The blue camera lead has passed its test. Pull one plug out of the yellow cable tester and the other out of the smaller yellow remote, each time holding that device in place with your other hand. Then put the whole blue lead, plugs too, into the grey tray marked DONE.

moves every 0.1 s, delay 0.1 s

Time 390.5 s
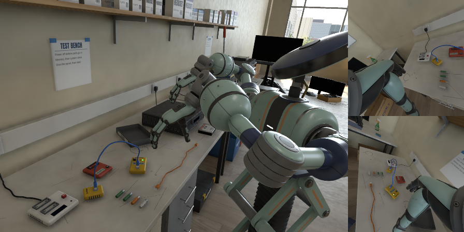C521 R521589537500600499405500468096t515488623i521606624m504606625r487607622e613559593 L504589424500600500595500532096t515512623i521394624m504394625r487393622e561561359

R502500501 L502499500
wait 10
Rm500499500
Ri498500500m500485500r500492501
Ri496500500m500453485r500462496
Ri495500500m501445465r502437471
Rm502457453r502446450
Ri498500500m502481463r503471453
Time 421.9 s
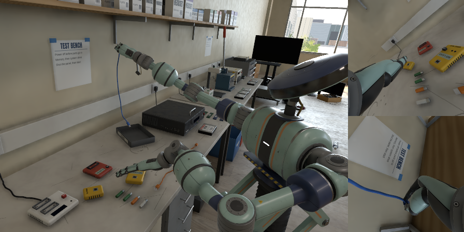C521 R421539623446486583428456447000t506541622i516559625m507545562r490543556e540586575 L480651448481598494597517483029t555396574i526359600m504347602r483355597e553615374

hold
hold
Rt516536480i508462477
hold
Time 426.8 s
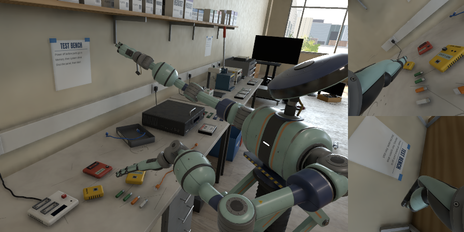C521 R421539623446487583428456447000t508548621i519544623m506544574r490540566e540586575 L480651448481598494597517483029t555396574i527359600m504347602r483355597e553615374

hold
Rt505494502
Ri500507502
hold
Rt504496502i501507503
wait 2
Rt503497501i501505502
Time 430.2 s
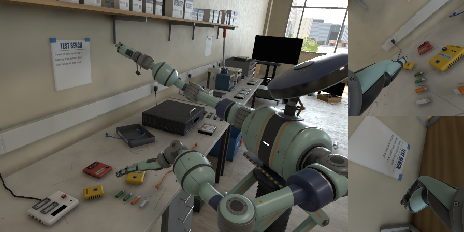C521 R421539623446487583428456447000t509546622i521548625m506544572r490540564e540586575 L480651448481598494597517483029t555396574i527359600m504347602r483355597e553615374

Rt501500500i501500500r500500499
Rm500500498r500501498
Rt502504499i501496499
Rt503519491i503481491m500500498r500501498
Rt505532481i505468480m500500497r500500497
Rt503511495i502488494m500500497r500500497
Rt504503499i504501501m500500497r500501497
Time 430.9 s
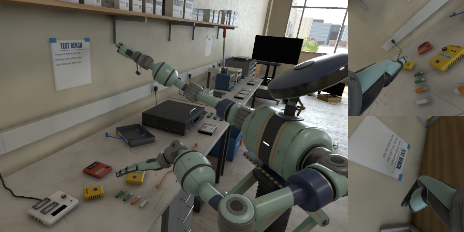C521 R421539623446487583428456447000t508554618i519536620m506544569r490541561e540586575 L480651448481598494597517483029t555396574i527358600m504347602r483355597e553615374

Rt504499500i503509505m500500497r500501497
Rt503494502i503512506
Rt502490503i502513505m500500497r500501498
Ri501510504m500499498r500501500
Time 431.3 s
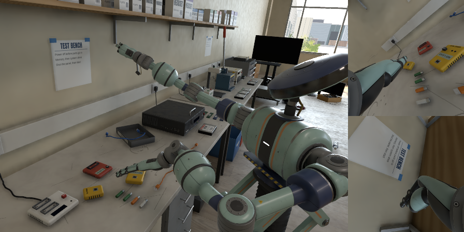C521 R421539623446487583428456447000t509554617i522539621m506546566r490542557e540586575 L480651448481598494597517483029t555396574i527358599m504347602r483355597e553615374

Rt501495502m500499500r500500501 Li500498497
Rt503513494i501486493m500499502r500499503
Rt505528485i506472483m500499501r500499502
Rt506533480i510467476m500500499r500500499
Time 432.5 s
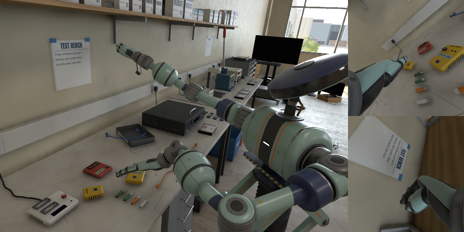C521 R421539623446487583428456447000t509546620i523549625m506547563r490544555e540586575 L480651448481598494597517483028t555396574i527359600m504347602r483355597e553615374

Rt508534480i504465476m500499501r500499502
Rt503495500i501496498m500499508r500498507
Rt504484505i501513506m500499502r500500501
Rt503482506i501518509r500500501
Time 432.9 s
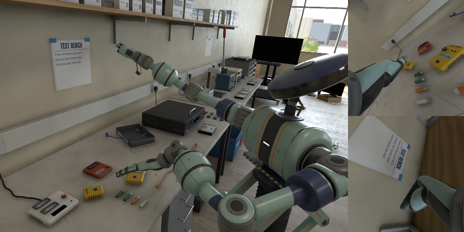C521 R421539623446487583428456447000t508556616i520532616m506545565r490542559e540586575 L480651448481598494597517483028t555396574i527359600m504347602r483355597e553615374

hold
Rt502493502
Rt502497501i500502501
Rt503516494i502483492m500500501
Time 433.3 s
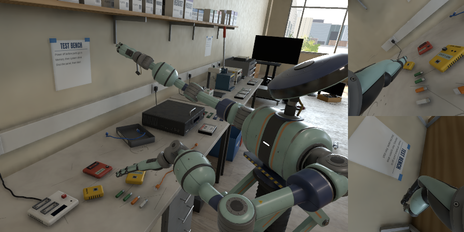C521 R421539623446487583428456447000t511540621i521549625m506544567r490542560e540586575 L480651448481598494597517483028t555396574i527359600m504347602r483355597e553615374

Rt505530485i505469480m501500500r500500499
Rt507535480i510465475m500500498r500501498
Rt509531481i510472481m500500497r500501497
Rt506513491i505491492m500499499
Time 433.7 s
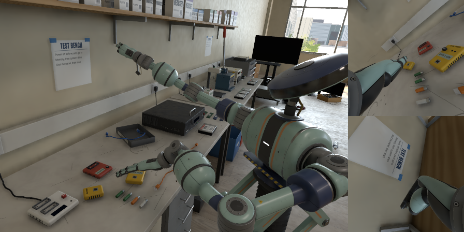C521 R421539623446487583428456447000t509555615i521529615m507544567r490542559e540586575 L480651448481598494597517483028t555396574i527359600m504347602r483355597e553615374

Rt501496503i500519512m500496513r500499500
Rt500465512i500554519m499511543r500499503
Rt498438511i504572515m498541557r500498506
Rt500441506i510566503m499558545r500498507
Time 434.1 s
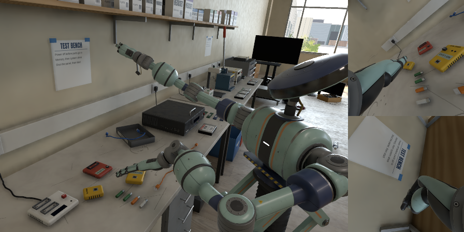C521 R421539623446487583428456447000t509551617i520540621m506541580r490542558e540586575 L480651448481598494597517483028t555396574i527359600m504347602r483355597e553615374

Rt502457498i503536496m501546519r500499505
Ri501516495m502522502r500500503
Rt504491498i498505498m501513499
Ri498503499
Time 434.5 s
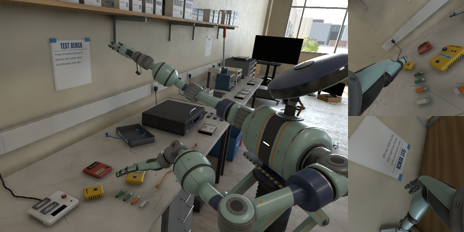C521 R421539623446487583428456447096t510489623i527604625m506598626r490540565e540586575 L480651448481598494597517483028t555396574i527359600m504347602r483355597e553615374

Rm500506500
Rt501500500
R504502499499499499500t501510502i499496501m500495500 L501501501499502500500
R504509496498498497500t501514502i499491502m500491500 L501505501498504500500
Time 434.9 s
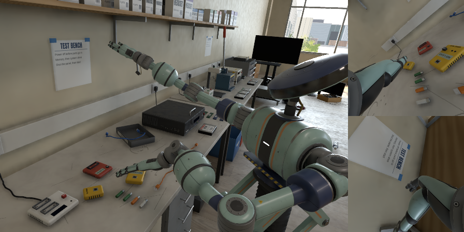C521 R421539623446487583428456447096t513486622i525607624m506606625r490540566e540586575 L480651448481598494597517483028t555396574i527359600m504347602r483355597e553615374

R505519491497497494500t501516502i499489501m500489500 L500512502496509501500
R506532485496495490500t501514501i499489500m500489500 L499518503494514502500
R507540481494494487500t501513500i500490499m500489500 L498523504493517502500e502505498
R508543480493493486500t500512500i500490500m500489500 L498524504493518501500
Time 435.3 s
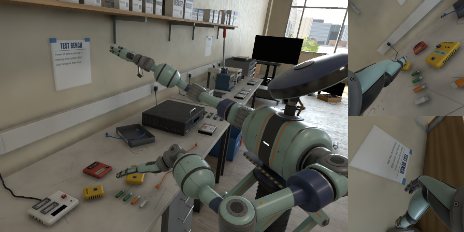C521 R422547619442494581427459445076t515503624i524594626m506595625r490540566e545588579 L479656449479597491594517470028t555396574i527359600m504347602r483355597e554617373

R507543479493493486500t500512500i500490500m500489500e507503505 L498524504493518501500
R507544479494493486500t500512500i500489500m500489500e505501504 L498524504493519502500
R507543479494494486500t500510500i500489500m500488500 L499524504493519502500
R507542479493493486500t500509500i500489500m500488500 L500524503493518502500
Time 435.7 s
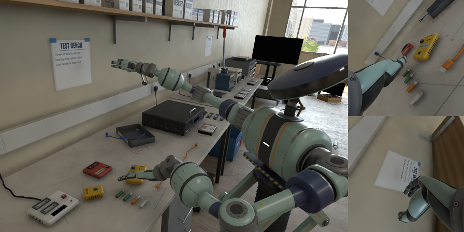C521 R424566610436514575425468442048t515518624i524581625m506581625r490540566e553591585 L477666450474596487582515445029t555396574i527359600m504347602r483355597e554618373

R508543479493493485500t500502500i500490500m500493500 L501524503494516501500
R507542479493493486500t500502500i500495500m500496500 L501520505495514501500
R507542479493494486500t500502499 L502515509496510501500
R507542479494494486500t501516496i499493498m500492497r500500498 L503509513498505500500
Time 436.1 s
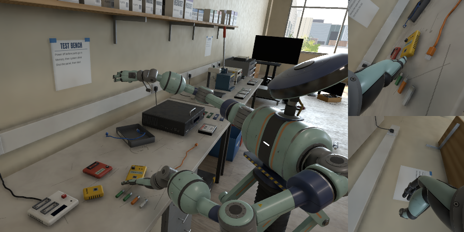C521 R425582602434532568425476438030t515525624i524570625m506570625r490540566e557593587 L477675451469594485568511428029t555396574i527359600m504347602r483355597e554619373

R507542480494493486500t500501500i500498500m500498500r500500501 L502504515
R507542480493493486500t501508498i500494499m500495499r500500499 L502501516
R506542480493494486500t500493502i501502501m500502502r500500501 L503500518i501498497
R506543479493494486500 L503500519i503497495
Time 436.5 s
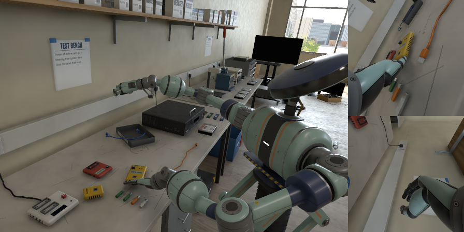C521 R428603592436553556428485432019t515531623i523565625m506566624r490540566e557594588 L477679457468593485563510423028t555396574i524360601m504347602r483355597e553621378

R505543480493493486500 L503500518i503496494
R505542481493493486500 L503499516i504495493
R505542480494493486500 L503498511i505495493
R505543482494494486500e475500483 L502497504i504495492e499501505
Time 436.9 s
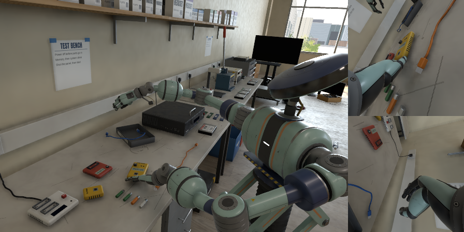C521 R429622583444570544432492427025t515527624i524567625m506567626r490540566e555595586 L477679463468594485563510423028t555396574i525360601m504347602r483355597e552622383

R503544483493494486500 L503492497i504495492e499494498
R501542484493493487500 L504484491i503496492e499489492
R501542487494493487500 L507473485i501498496e501483483
R499538491495495489500 L512464482i498500499
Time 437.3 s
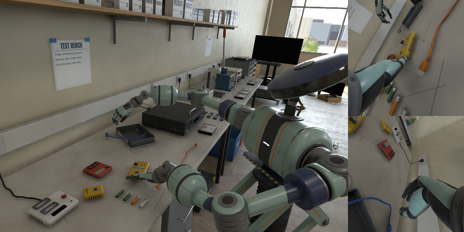C521 R430641575456584532438497421025t515527624i524567625m506567626r490540566e548596582 L478676463467593485563510423030t555396574i529356596m504347602r483355597e552619382

R499527494496496492500 L517459479i498501501
R500514497498498495500 L523462476i498501502
R502504500499499498500 L524469476
R503500500 L520478480
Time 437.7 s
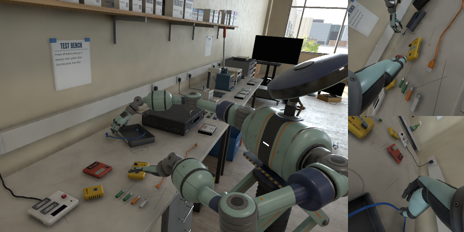C521 R429654572465590524443500418025t515527624i524567625m506567626r490540566e540600576 L483660454467593485563510423030t555396574i527357596m504347602r483355597e554611370

L513487488
L506495495
hold
hold
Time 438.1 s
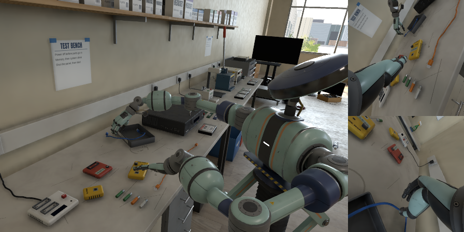C521 R429654572465591524443500418025t515527624i524567625m506567626r490540566e540600576 L489654448467593485563510423030t555396574i527357597m504347602r483355597e557608363

L502499501
L502499501
hold
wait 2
R502502500
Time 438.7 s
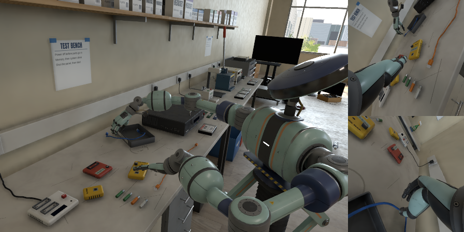C521 R429654572465591524443499418025t515527624i524567625m506567626r490540566e540600576 L488654448468593485563510423030t555396574i527357597m504347602r483355597e557607363

R502506501499499499500
R502511501499497498500
R502515502499496497500
R502517502499497497500
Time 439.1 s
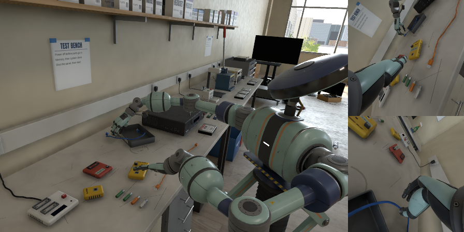C521 R429658573466592522445500416025t515527624i524567625m506567626r490540566e538601574 L489654448468593485563510423030t555396574i527357597m504347602r483355597e557607363

R501516503499498498500t500503500i500498500m500498500
R501511502499499499500t500506500i500495500m500494500
R502506500
R504502499t500505500i500495500m500494500
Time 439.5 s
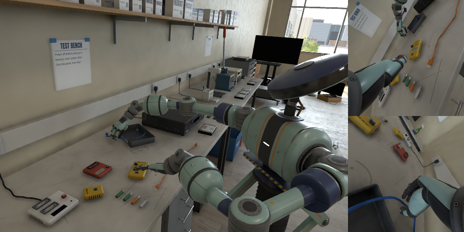C521 R428664574468593519447500415018t515530624i524564625m506563626r490540566e533605568 L488654448468593485563510423030t555396574i527357597m504347602r483355597e557607363

Rt500504500i500495500m500494500
Rt500504500i500495500m500494500
Rt499504500i500494500m500494500
Rt499504500i500494500m500494500
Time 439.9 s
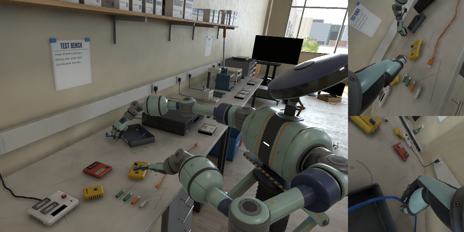C521 R428665574468593519447500415007t516535624i524558626m506556626r490540566e532606568 L489654448468593485563510423030t555396574i527357597m504347602r483355597e557607363

Rt499505500i500494500m500493499
Rt500506500i499494500m500492499
Rt500507499i499494499m500492498
Ri499496499m500494497
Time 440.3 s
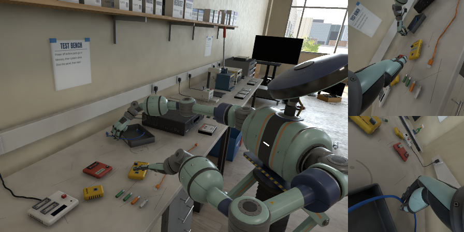C521 R428665574468593519447500415002t516536626i524552626m506554628r490540566e532606568 L489654448468593485563510423030t555396574i527357597m504347602r483355597e557607363

R504497499t500515495i498493497m499491494r500500498
R504491501502501502500t501522492i497491496m499488493r500500497
R506484502503503504500t501524491i497490496m499486493
R507479504506505508500r500500497
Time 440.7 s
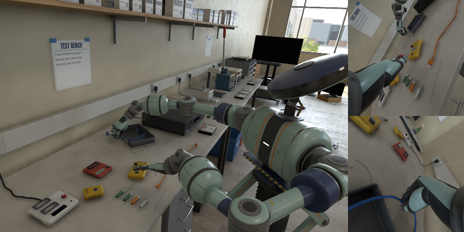C521 R428663575467592521447500415000t516537626i524551626m507554628r490540564e533605569 L488654448468594485563510423030t555396574i527357597m504347602r483355597e557607363

R508476505508506511500r500500497
R508474505509507513500
R509474504510508514500r500501497
R509476504510508514500
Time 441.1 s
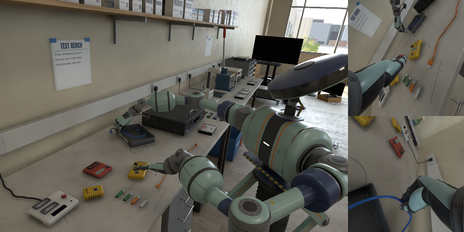C521 R430653577456583535439501421000t517537626i524551626m510553628r490540560e545600580 L489654448468593485563510423030t555396574i527357597m504347602r483355597e557607363

R509477505509508514500r500501497e511493508 Le499503502
R509479506509507513500r500501497
R509478507509507513500
R509482506508507511500r500501499
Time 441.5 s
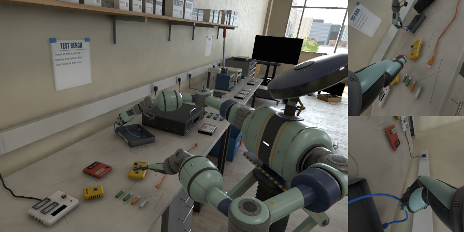C521 R433643580447567551431500428000t517537626i524551626m509553628r490542557e555598587 L488654448468593485563510423030t555396574i527357597m504347602r483355597e557607363

R506486505506505508500r500501499
R504493503504503505500
R502496502i497489496
hold
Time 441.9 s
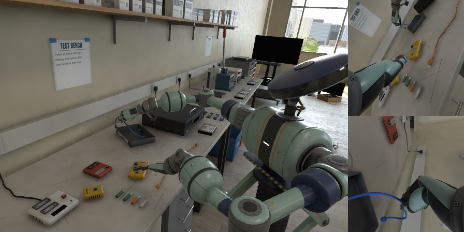C521 R434638582444557560426498432000t517537626i524552626m509553628r490543556e560598589 L489654448468593485563510423030t555396574i527357597m504347602r483355597e557608363

hold
hold
hold
hold
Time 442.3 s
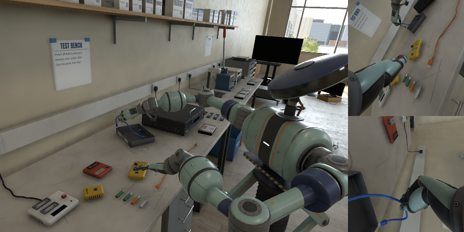C521 R434638582444557560426498432000t517537626i525551626m509552628r490543555e560598589 L489654448468593485563510423030t555396574i527357597m504347602r483355597e557608363

hold
hold
hold
hold
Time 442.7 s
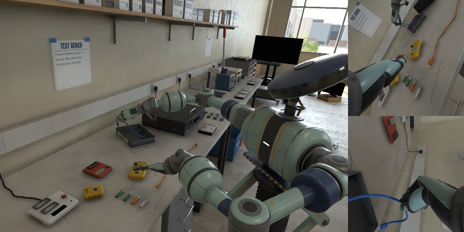C521 R434638582444557560426498432000t517537626i525551626m509552628r490543555e560598589 L489654448468593485563510423030t555396574i527357597m504347602r483355597e557608363

hold
hold
hold
hold
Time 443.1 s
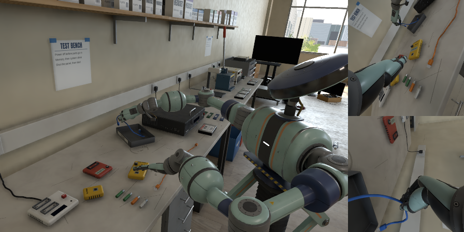C521 R434638582444557560426498432000t517537626i525551626m509552628r490543555e560598589 L489654448468593485563510423030t555396574i527357597m504347602r483355597e557608363

hold
hold
R506496502
R511492505
R519488510499501500500
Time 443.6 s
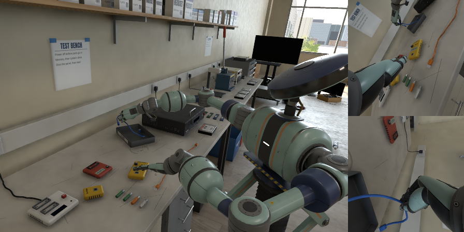C521 R435638582444557560426498432000t517537626i525551626m509552627r490543555e561598590 L488654448468593485563510423030t555396574i527357597m504347602r483355597e557608363

R526488514498503499500
R530490516496506499500
R531494516495508499500
R532499517495509498500
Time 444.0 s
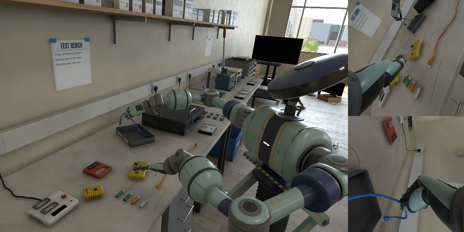C521 R444633586447559560424497436000t517537626i525551626m509551627r490543555e570599593 L489654448468593485563510423030t555396574i527357597m504347602r483355597e557608363

R531502517494509498500
R530507517494509498500e514506503
R528511515494509499500
R522516513494508499500
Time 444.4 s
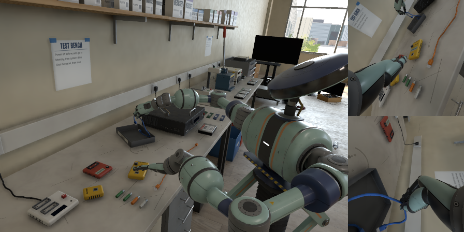C521 R457635592456566561416493446000t517537626i525551626m509551627r490543555e581601596 L489654448468593485563510423030t555396574i527357597m504347602r483355597e557608363

R514521511494506498500
R500522508494501498500
R487522506493497498500
R479521504493494499500
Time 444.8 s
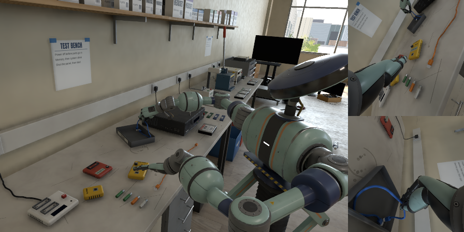C521 R463643597462572558412491454000t517537626i525550626m509551627r490543555e585603597 L489654448468593485563510423030t555396574i527357597m504347602r483355597e557608363

R477521503493493499500
R478520502494492499500
R478518502494493499500
R481516501494494499500
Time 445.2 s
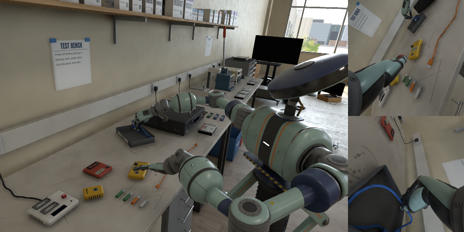C521 R453652598458577547416487447000t517537626i525551626m509551627r490543555e576601595 L489654448468593485563510423030t555396574i527357597m504347602r483355597e557608363

R485514500495495500500
R487512499496495500500
R490514498496495499500
R492516497495495499500
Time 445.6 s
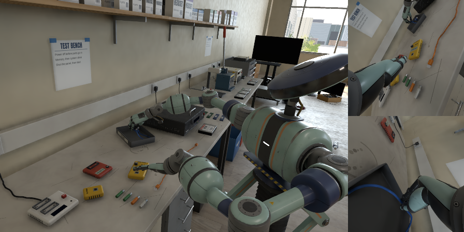C521 R446659598455581538421484441000t517537626i525551626m509550627r490543555e567600592 L488654448468593485563510423030t555396574i527357597m504347602r483355597e557608363

R494518496495495500500
R497516496497496501500
R500513497498497501500
R502508498
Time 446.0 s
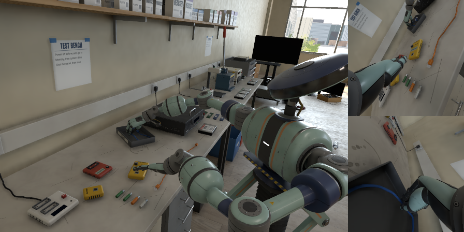C521 R442666597453583531424481438000t517537626i525551626m509550627r490543555e560601589 L488654448468593485563510423030t555396574i527357597m504347602r483355597e557608363

R502504499
R502501499
hold
hold
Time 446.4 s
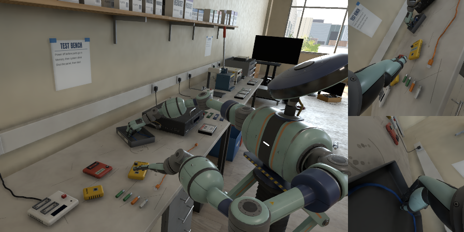C521 R442669596453583529425480437000t517537626i525551626m509550627r490543555e559602589 L489654448468593485563510423030t555396574i527357597m504347602r483355597e557608363

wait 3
Rt500522492i497491496m497491494r500500501
Rt499511496i498500499m498500497r500499504
Rt498495498i500512500m500512499r500497507
Rt498488499i499516500m499519500r500499506
Rt498486499i500518500m499520501r500499506
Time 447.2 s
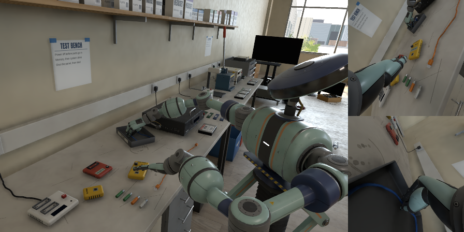C521 R442669596453583529425480437001t517536625i524553627m507552625r490542559e559602589 L489654448468593485563510423030t555396574i527357597m504347602r483355597e557608363

Rt499490500i499515498m499511500r500499504
Rt500497500i499508498m499503500r500499503
Ri500501499m500499500
Ri500497501
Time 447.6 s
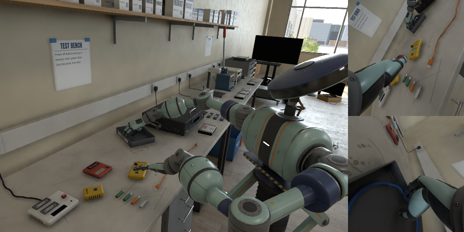C521 R442669596453583529425480437032t515524624i523572625m506571625r490540565e559602589 L489654448468593485563510423030t555396574i527357597m504347602r483355597e557608363

hold
hold
hold
hold
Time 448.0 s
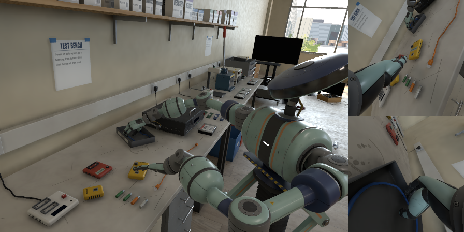C521 R442669596453583529425480437030t515524625i523570626m506569625r490540566e559602589 L489654448468593485563510423030t555396574i527357597m504347602r483355597e557608363

hold
R502498500
R503495499
R505488499500500499500
R508476498501500498500
R512468497502500498500t500498500i500502500m500502500
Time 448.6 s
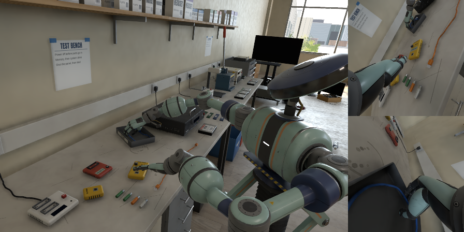C521 R443666596453584529425480437030t515524625i523570626m506569625r490540566e560601589 L488654448468593485563510423030t555396574i527357597m504347602r483355597e557608363

R514464497503500496500t500494500i500506500m500506500
R514464498505500494500t500491500i500509500m500509500
R514463499506501494500t500489500i500510500m500511500
R515464500506501494500t500488500i500511500m500511500
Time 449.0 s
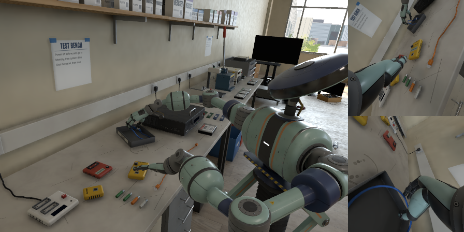C521 R448652594459585534424489436043t515518625i523577626m506576625r490540566e567600592 L489654448468593485563510423030t555396574i527357597m504347602r483355597e557608363

R514468500505500494500t500488500i500511500m500511500
R512474500504500495500t500489500i500510500m500510500
R507485500503500497500
R504493501
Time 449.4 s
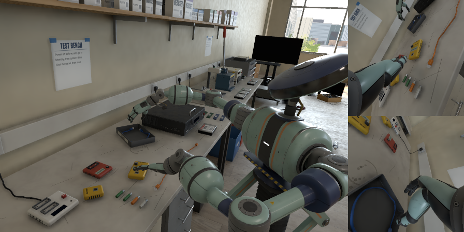C521 R454640594465585539424498436071t515504625i523590626m506590626r490540566e571599594 L489654448468593485563510423030t555396574i527357597m504347602r483355597e557608363

hold
R501499500
hold
hold
